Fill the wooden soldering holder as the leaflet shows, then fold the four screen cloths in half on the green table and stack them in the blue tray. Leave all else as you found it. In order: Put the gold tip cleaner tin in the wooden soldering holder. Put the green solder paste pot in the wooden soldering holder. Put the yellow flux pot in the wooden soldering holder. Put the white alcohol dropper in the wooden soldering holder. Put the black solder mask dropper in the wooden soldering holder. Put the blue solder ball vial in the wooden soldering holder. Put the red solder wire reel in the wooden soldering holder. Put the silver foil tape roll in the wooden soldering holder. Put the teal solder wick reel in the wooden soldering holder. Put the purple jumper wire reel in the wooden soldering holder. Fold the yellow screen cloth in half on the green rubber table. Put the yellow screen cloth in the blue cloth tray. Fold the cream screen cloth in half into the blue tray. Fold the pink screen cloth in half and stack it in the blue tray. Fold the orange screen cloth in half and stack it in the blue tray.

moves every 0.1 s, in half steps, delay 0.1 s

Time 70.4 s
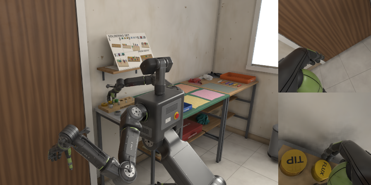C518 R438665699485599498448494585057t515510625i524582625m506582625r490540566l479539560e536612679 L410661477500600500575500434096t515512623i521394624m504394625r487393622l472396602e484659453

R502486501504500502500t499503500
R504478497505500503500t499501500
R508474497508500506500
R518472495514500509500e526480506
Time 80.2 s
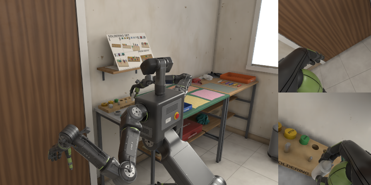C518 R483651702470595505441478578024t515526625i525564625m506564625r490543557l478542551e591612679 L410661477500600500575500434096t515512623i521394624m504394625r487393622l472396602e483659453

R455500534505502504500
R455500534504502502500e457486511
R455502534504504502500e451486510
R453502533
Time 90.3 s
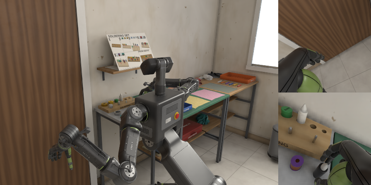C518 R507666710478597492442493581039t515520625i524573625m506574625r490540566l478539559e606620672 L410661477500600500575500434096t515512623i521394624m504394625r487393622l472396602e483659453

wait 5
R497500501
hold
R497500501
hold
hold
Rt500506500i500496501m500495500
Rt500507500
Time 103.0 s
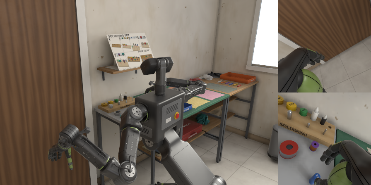C518 R519656685481598494442494581039t515520625i523573625m507573625r490540566l478539559e619624662 L410661477500600500575500434096t515512623i521394624m504394625r487393622l472396602e483659453

R504502495498498499500
hold
hold
hold
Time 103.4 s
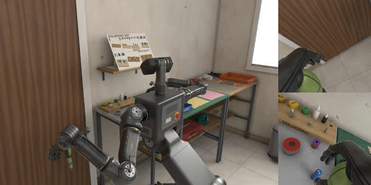C518 R520657684481598493442494581039t515520625i523573625m507573625r490540566l478539559e619624661 L410661477500600500575500434096t515512623i521394624m504394625r487393622l472396602e483659453

hold
hold
R496498503
hold
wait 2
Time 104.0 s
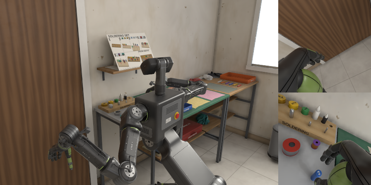C518 R520656684481598493442494581039t515520625i523573625m507573625r490540566l478539559e619624662 L410661477500600500575500434096t515512623i521394624m504394625r487393622l472396602e483659453

R499508502t500503499m500499500e499508497
R499516502t500508499i500498500m500497500r500501498l501501499
R502524501t500502500i500501500m500499500r499500500l501501500
R502530501498500499500t500505499i500498500m500498499r500500499l500500499
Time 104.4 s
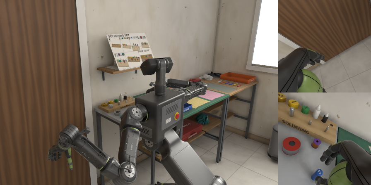C518 R520660684481598493442494581033t515524624i523573625m507571625r490540565l479539559e619625661 L410661477500600500575500434096t515512623i521394624m504394625r487393622l472396602e483659453

R502532501t500499500i500501500m500499500r500500501l500500501
R499528502t500504499i500498500m500498500r500500499l500500499
R499522502t500499500i500501500m500501500r500500501l500500501
R500516500t500504500i500498500m500499500r500500499l500500499
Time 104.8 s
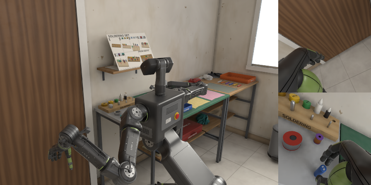C518 R520666684482598493442495581030t515526624i523572625m507570625r490540565l479539559e620625660 L410661477500600500575500434096t515512623i521394624m504394625r487393622l472396602e483659453

Rt500497501m500500501r500500501l500500501
hold
hold
Rt500504500i500497500m500494499
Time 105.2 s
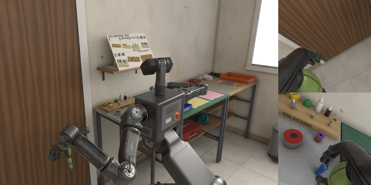C518 R520667684482598493442495581031t515524624i523571625m507570626r490540566l478539560e620625660 L410661477500600500575500434096t515512623i521394624m504394625r487393622l472396602e483659453

Rm500494500
Rt500505500i500497501m500494500
Rt500504500i500497500m500495500
Rt499504500i500495500m500494500
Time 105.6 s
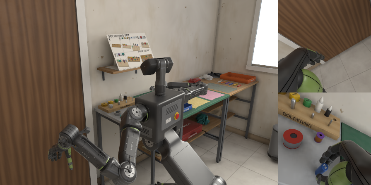C518 R520667684482598493442495581020t516530624i523567625m507563625r490540566l478539560e620625660 L410661477500600500575500434096t515512623i521394624m504394625r487393622l472396602e483659453

Rt499504500i500495500m500495500
Rt500504500i500496500m500494500
Rt500499500i500495500m500499499
Ri500495500
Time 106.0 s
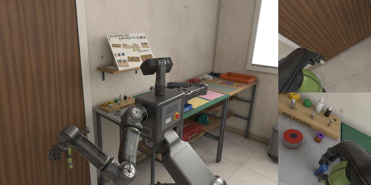C518 R520667684482598493442495581013t515532625i524561625m507559626r490540566l478539560e620625660 L410661477500600500575500434096t515512623i521394624m504394625r487393622l472396602e483659453

Ri500495500
Rt500503500i500499500m500499500
Rt501509498i500499499m500497499r500500498l501500499
Rt501507498r500500497l501500497
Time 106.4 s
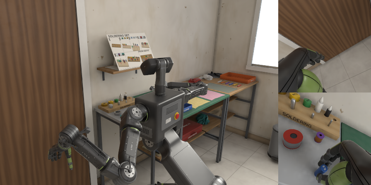C518 R520667684482598493442495581012t515532625i524559626m507558625r490540565l479539559e620625660 L410661477500600500575500434096t515512623i521394624m504394625r487393622l472396602e483659453

Ri499497499r500500497
Rt500505499i499496499m499496499r500500497l500500498
Rr500501498l500501498
Rm500497499r500501498
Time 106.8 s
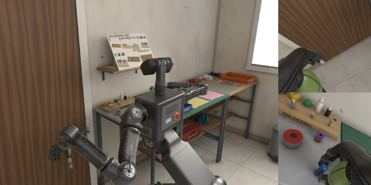C518 R520667684482598493442495581012t515532625i524559625m506557625r490540562l479540556e620625660 L410661477500600500575500434096t515512623i521394624m504394625r487393622l472396602e483659453

hold
hold
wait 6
R497492501
R497484501
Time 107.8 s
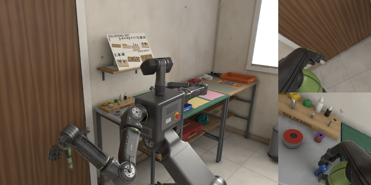C518 R520667684482598493442495581012t515532625i524559625m507558625r490541561l479540555e620625660 L410661477500600500575500434096t515512623i521394624m504394625r487393622l472396602e483659453

R498474504
R497468505
R493466510
R486470520502502501500
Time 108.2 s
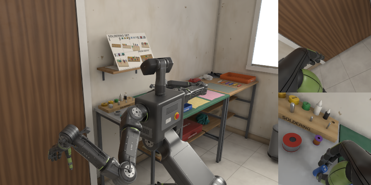C518 R520661685481598493442495581011t515532625i524559625m507557625r490541561l479540555e619624661 L410661477500600500575500434096t515512623i521394624m504394625r487393622l472396602e483659453

R475480535
R467490546504500502500
R464498554
R463500555504500502500
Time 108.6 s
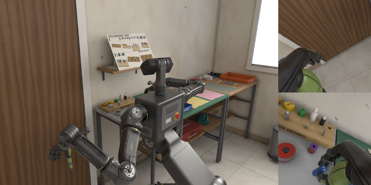C518 R513657694480598495442493581011t515532625i524559625m507557625r490541561l479540555e613622667 L410661477500600500575500434096t515512623i521394624m504394625r487393622l472396602e483659453

R464500554504500502500e467484522
R465498552505500503500t500507498l500500499e466482520
R464498554505500504500t500506498i500498499e469482519
R464498554t500507498i499497499r500501499
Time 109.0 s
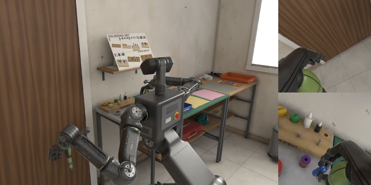C518 R505657706479598497442489581011t515532624i524559625m507558625r490541561l479540555e605618672 L410661477500600500575500434096t515512623i521394624m504394625r487393622l472396602e483659453

R464498554504500502500t500506499
R464500554505500503500
R464498554t501506499
R465498552503502504500i500497499
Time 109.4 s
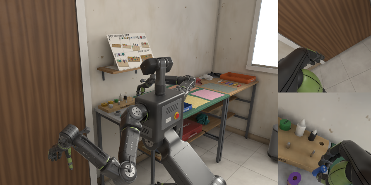C518 R497656717477597500442487580011t515532625i523559625m507558625r490542560l479540554e597615677 L410661477500600500575500434096t515512623i521394624m504394625r487393622l472396602e483659453

R463500547t501507498
R462502544t500506498
R462502539499500497500e451482515
R462502538
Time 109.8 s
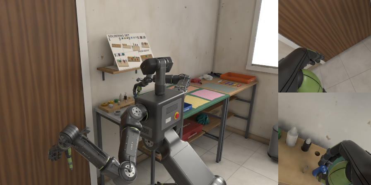C518 R490656726476597500443486581011t515532625i524559625m507558625r490542560l479540554e587613680 L410661477500600500575500434096t515512623i521394624m504394625r487393622l472396602e483659453

R461502535499500497500
R462504533496500498500
R467502529496500498500
R474504523497500496500
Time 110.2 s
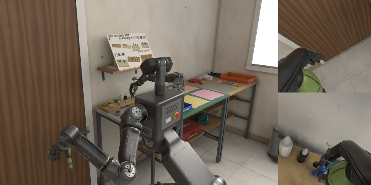C518 R481657733478598497442490581011t515532624i524559625m507558625r490542560l479540554e576612683 L410661477500600500575500434096t515512623i521394624m504394625r487393622l472396602e483659453

R478504518495500496500
R482504514495502496500
R487504509496502498500
R490502507496500498500
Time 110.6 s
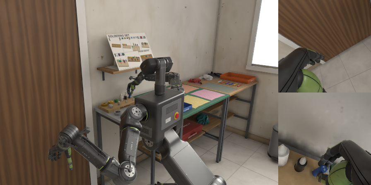C518 R478658736481598495442493581011t515532624i524559625m507558625r490542560l479540554e569611683 L410661477500600500575500434096t515512623i521394624m504394625r487393622l472396602e483659453

hold
hold
hold
hold
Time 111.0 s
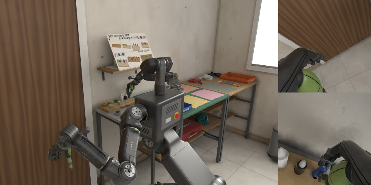C518 R477658736482598493442495581011t515532624i524559625m507558625r490542560l479540554e567612683 L410661477500600500575500434096t515512623i521394624m504394625r487393622l472396602e483659453

R500500500506500496500
R499500497510500493500
R499500497511500492500
R499498497511500492500
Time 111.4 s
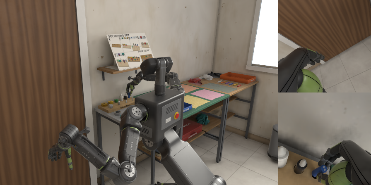C518 R477658736485599498442493581011t515532624i524559625m507558625r490542560l479540554e567611683 L410661477500600500575500434096t515512623i521394624m504394625r487393622l472396602e483659453

R499500497511500492500
R499500497510500493500
R500498500506500496500
hold
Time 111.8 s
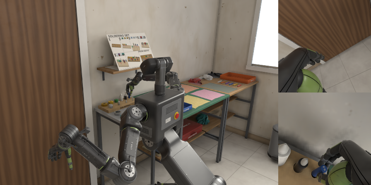C518 R477658736490599505441490580011t515532624i524559625m507558625r490542560l479540554e567610683 L410661477500600500575500434096t515512623i521394624m504394625r487393622l472396602e483659453

hold
hold
R500500500t501506499m499497499
hold
R502504501
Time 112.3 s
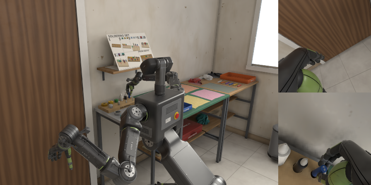C518 R477658736490599506441490580011t515532625i524559625m506557625r490542560l479540554e567609683 L410661477500600500575500434096t515512623i521394624m504394625r487393622l472396602e483659453

R502506501
R500500500
hold
R499500502
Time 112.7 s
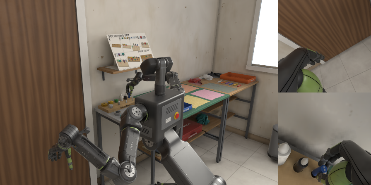C518 R477659736490599506442490580011t515532625i524559625m506557625r490542560l479540554e567610683 L410661477500600500575500434096t515512623i521394624m504394625r487393622l472396602e483659453

hold
hold
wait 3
R502502501
R503506499
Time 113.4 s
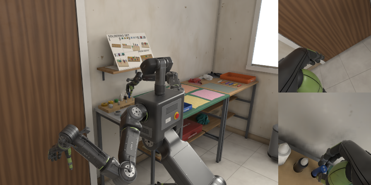C518 R477658736490599506441490580011t515532625i524559625m506557625r490542560l479540554e567610683 L410661477500600500575500434096t515512623i521394624m504394625r487393622l472396602e483659453

R502508501
R502510501
R499500502t501507498i499497499
Rr500500499
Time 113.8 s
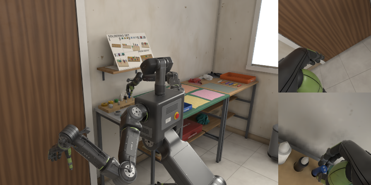C518 R477659735490599506441490580011t515532625i524559625m506557625r490542560l479540554e567610683 L410661477500600500575500434096t515512623i521394624m504394625r487393622l472396602e483659453

Rt500508498l500500499
Rt500507498i499496499m500497498
hold
hold
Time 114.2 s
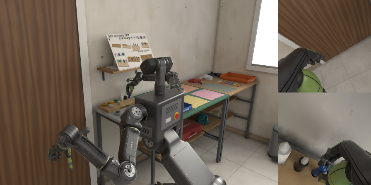C518 R477659735490599505441490580011t515532624i524559625m506557625r490542559l478540553e567610683 L410661477500600500575500434096t515512623i521394624m504394625r487393622l472396602e483659453

Rt500505499i499497499m501498499
R502500501
R501500498r500500501l501500501
R500502500
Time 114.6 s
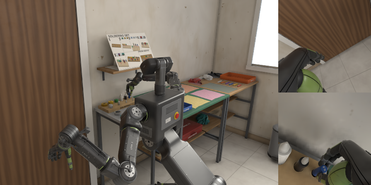C518 R477659735490599505441490580011t515532625i523559625m507557625r490542559l478540553e567610683 L410661477500600500575500434096t515512623i521394624m504394625r487393622l472396602e483659453

R500506500
R500508500
R501506503
R501506503
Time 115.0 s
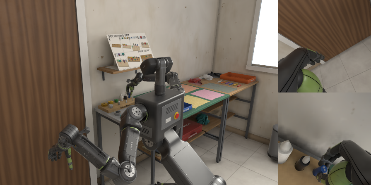C518 R477660735490599506441490580011t515532625i523559625m507557625r490542560l479540554e567610683 L410661477500600500575500434096t515512623i521394624m504394625r487393622l472396602e483659453

R500508500
R500508500
R500506500
R499506502
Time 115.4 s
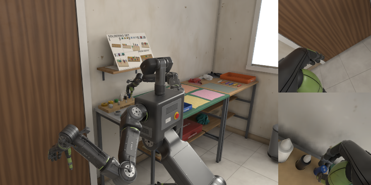C518 R477662735490599505442490580011t515532625i523559625m507557625r490542560l479540554e567611683 L410661477500600500575500434096t515512623i521394624m504394625r487393622l472396602e483659453

R499506502
R500504500
hold
hold
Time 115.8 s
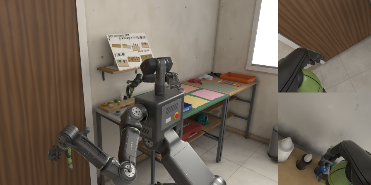C518 R477662735490599506442490580011t515532625i523559625m507557625r490542560l479540554e567611683 L410661477500600500575500434096t515512623i521394624m504394625r487393622l472396602e483659453

Rt500507498
Rt500506498
Rt500502500i500499500m500499500
Rt500499500i500501500m500501500
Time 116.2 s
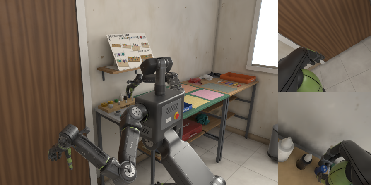C518 R477662735490599506442490580011t515532624i523559625m507558625r490542560l479540554e567611683 L410661477500600500575500434096t515512623i521394624m504394625r487393622l472396602e483659453

Rt500497500i500503500m500503500
Rt500495500i500505500m500505500
Rt500485500i500515500m500517500r500500502l500500502
Rt500476500i500525500m500521501l500500503
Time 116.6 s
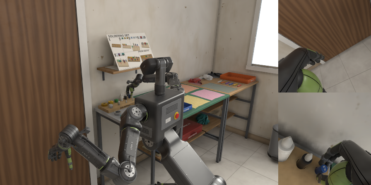C518 R477663735490599505442490580026t515525625i524567626m507566625r490542561l479540555e567611683 L410661477500600500575500434096t515512623i521394624m504394625r487393622l472396602e483659453

Ri500521499m500523500
Ri500512499r499500502l500500502
Ri500504500l500500502
Rr500500502
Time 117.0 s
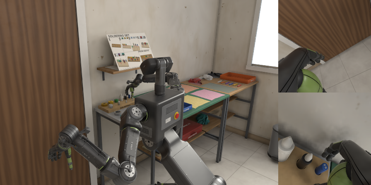C518 R477663735490599506442490580067t515506625i524588625m507588625r490542563l479540558e567611683 L410661477500600500575500434096t515512623i521394624m504394625r487393622l472396602e483659453

Rl500499501
Rr500499501
Rr500499501
hold
Rr500499501
hold
R501494503501500503500
R504488502502500505500
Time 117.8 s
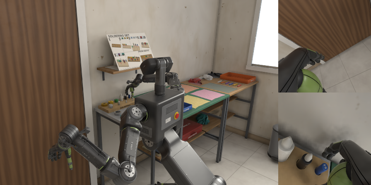C518 R477662735490599506442489580069t515505625i524588626m507589625r490540566l478539559e568611683 L410661477500600500575500434096t515512623i521394624m504394625r487393622l472396602e483659453

R504482500505500509500
R505478498507500514500
R513476491507498514500
R523478480504498511500
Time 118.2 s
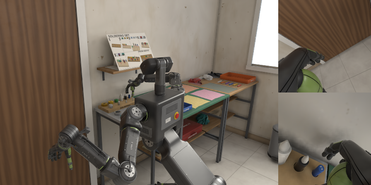C518 R479657734480597510442480579069t515505625i524588626m507589625r490540566l478539559e574611683 L410661477500600500575500434096t515512623i521394624m504394625r487393622l472396602e483659453

R530482470502500510500
R533488462501500507500
R530494455498500504500
R525496447495500502500
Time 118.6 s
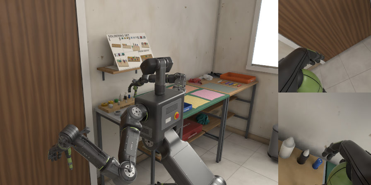C518 R485655726476596511444477579069t515505625i524588626m507589625r490540566l478539559e585613681 L410661477500600500575500434096t515512623i521394624m504394625r487393622l472396602e483659453

R515498439493500501500
R509500434491502500500
R505502432490502498500
R504502431490502498500
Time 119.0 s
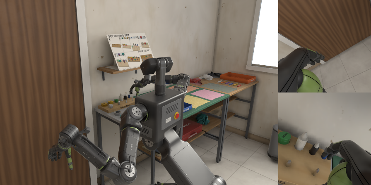C518 R488655710476597505444482581069t515505625i524588626m507589625r490540566l478539559e590614679 L410661477500600500575500434096t515512623i521394624m504394625r487393622l472396602e483659453

R503502433490502498500
R505500434489502499500e506490496
R505502434489502499500
R506504435490502498500
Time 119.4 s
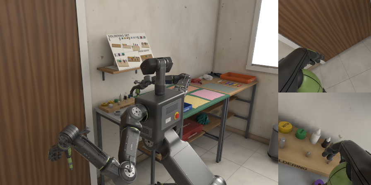C518 R489655697476597500446487583069t515505625i524588626m507589625r490540566l478539559e591612678 L410661477500600500575500434096t515512623i521394624m504394625r487393622l472396602e483659453

R505506443491502496500
R503508451492502498500
R503510455494502499500
R505512456495502497500
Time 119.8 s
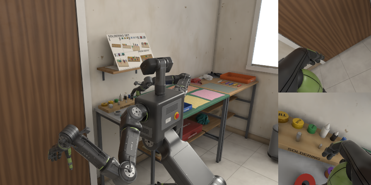C518 R490657685478597495447492585069t515505625i524588626m507589625r490540566l478539559e591612679 L410661477500600500575500434096t515512623i521394624m504394625r487393622l472396602e483659453

R504510464495500497500
R502506477
R501502489
hold
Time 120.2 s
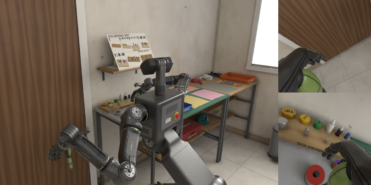C518 R491659679479597493447495585069t515505625i524588626m507589625r490540566l478539559e590612679 L410661477500600500575500434096t515512623i521394624m504394625r487393622l472396602e483659453

hold
R497508501
R497516501
R497522501497500501500
R496526503
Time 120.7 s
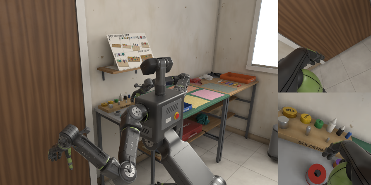C518 R491661678478597492447495585069t515505625i524588626m507589625r490540566l478539559e590613679 L410661477500600500575500434096t515512623i521394624m504394625r487393622l472396602e483659453

R498528504
R497528501
R499526502
R499526502
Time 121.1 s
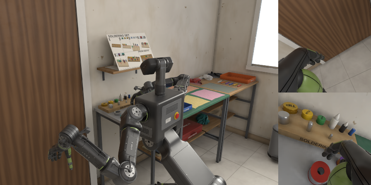C518 R490667678478597492447495585069t515505625i524588626m507589625r490540566l478539559e589615680 L410661477500600500575500434096t515512623i521394624m504394625r487393622l472396602e483659453

R499520502500502500500
R500512500
R499506502
R499502502
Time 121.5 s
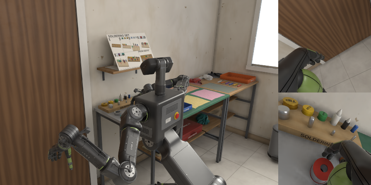C518 R490670678478597492448495585069t515505625i524588626m507589625r490540566l478539559e589616680 L410661477500600500575500434096t515512623i521394624m504394625r487393622l472396602e483659453

hold
hold
Rt500504500i500496500m499495500
hold
Rt500504500i500496500m500495500
